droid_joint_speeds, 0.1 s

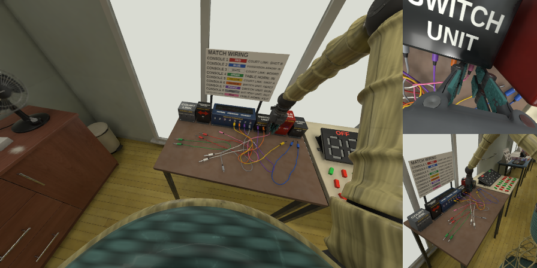R joints 128 15 -6 94 -8 -33 0, 770 -415 58, -1 0 -100, -16 -99 0, 20. Torso joints 630. Base. Camera 129 4 697, 67 4 -74, 6 -100 0

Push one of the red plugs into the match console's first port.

[0.17, -0.03, 0.03, 0.08, -0.08, -0.10, -0.01, 0.82, 0.001, 0.000, 0.000, 0.00]
